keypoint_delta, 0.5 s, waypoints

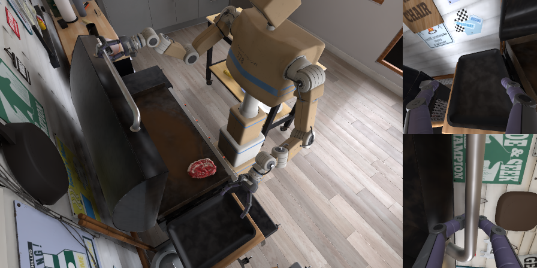R -436 577 834, -87 5 -49, -5 -100 -2, 0, tips 0 -7 146, 0 4 146. L 147 941 294, -58 56 -59, -55 27 79, 121, tips 0 69 146, 0 -69 147. Camera 2056, 1 82 58, 100 -1 0

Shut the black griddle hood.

R530512520500501500500491500t500521488i500469480 L500500500498501503503499496i500499500
